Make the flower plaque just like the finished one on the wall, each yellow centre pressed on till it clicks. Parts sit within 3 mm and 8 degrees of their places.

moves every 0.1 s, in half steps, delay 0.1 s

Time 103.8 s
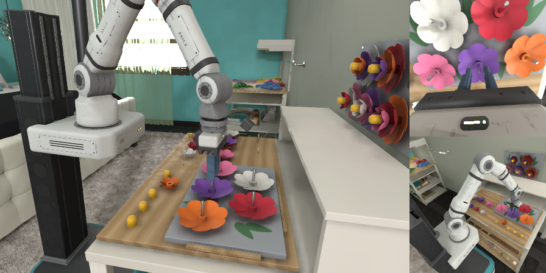C519 R508578401500600499472500404027e442447438

R486490600506480506540
R491512621504476507540
R490514623504474507540
R485512624503474505540
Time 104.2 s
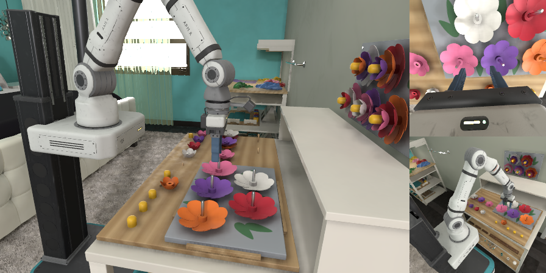C519 R511573419500600499487499401059e439441449

R484512622504476507500
R489512622504476507500
R487514618504474507500
R482516602503470505500
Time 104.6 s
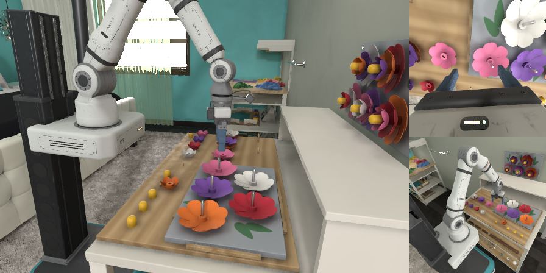C519 R515573443500600499505499400094e441438460

R481520587503468505500
R481536584501480506500
R481556584501492506500
R477566561
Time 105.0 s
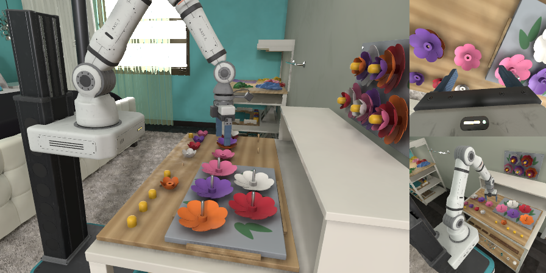C519 R518576462500600499523499403094e444439469

R470562529
R467540507
R469520502
hold
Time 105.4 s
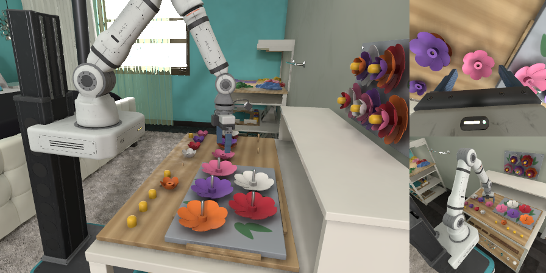C519 R519585468500600500523500403094e451444472

R466510501
R466512501
R467526503
R467540503
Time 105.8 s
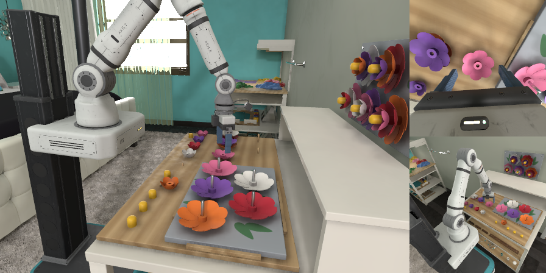C519 R519585467500600500523500403094e451444472

R467548503
R466544501
R467530503
R467518503
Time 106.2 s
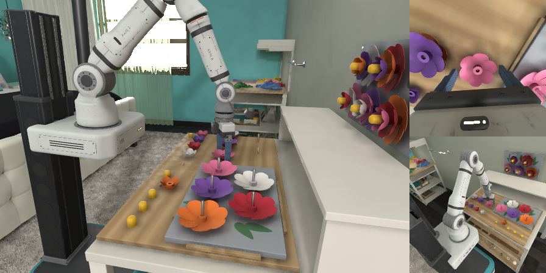C519 R519592467500600500523500403094e456448471

R467510503
R466508501500500507482
hold
hold
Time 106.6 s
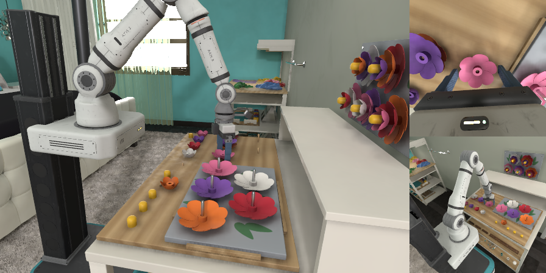C519 R519593467500600500523500403086e457449471

hold
hold
R465510504501500506492
hold
hold
